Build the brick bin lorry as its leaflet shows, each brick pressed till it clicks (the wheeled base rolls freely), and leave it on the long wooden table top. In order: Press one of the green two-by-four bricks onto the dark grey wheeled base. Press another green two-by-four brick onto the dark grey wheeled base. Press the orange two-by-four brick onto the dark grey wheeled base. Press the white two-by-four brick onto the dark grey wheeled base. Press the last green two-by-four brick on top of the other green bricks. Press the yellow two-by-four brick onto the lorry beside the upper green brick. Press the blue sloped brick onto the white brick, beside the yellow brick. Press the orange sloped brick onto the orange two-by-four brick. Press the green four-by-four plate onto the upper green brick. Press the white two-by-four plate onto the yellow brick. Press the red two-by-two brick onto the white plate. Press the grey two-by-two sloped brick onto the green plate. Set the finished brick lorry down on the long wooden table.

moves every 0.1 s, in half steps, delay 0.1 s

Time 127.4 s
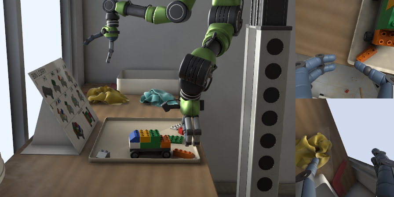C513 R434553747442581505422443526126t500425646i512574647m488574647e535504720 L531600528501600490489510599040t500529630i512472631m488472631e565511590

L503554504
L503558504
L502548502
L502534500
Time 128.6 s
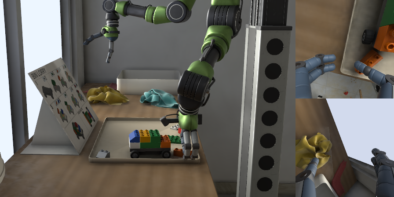C513 R434553747442581505422443526126t500425646i512574647m488574647e535504720 L530611533501599490489510599040t500529630i512472631m488472631e564511589

L496500533
L496500533
L493500532
L494500534
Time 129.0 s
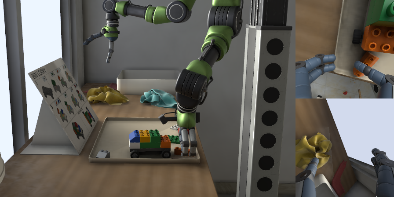C513 R434553747442581505422443526126t500425646i512574647m488574647e535504720 L529611539501599490489510599040t500529629i512472631m488472631e566511593

L494498534
L496498533
L496498533
L495498531
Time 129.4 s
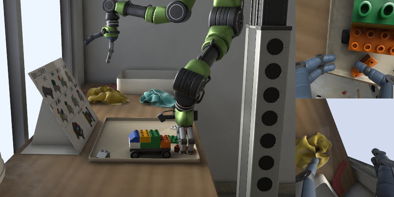C513 R434553747442581505422443526126t500425646i512574647m488574647e535504720 L528611544501599490489510599040t500529629i512472631m488472631e568511597

L498500523
L499498514
L501488506
L500472502
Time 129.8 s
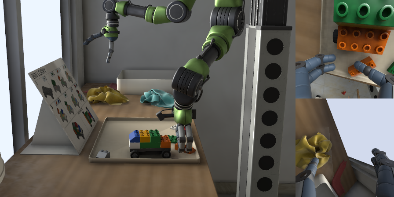C513 R434553747442581505422443526126t500425646i512574647m488574647e535504721 L527611547501599490489510599040t500529629i512472631m488472631e569511599

L502444500
L502424500
L502434502
L502458502
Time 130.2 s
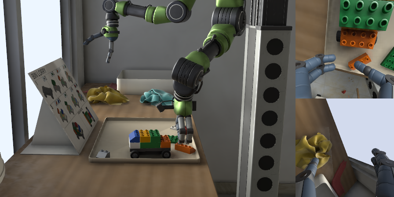C513 R434553747442581505422443526126t500425646i512574647m488574647e535504720 L527601547501599490489510599040t500529629i512472631m488472631e571511603

hold
hold
L502498498
hold
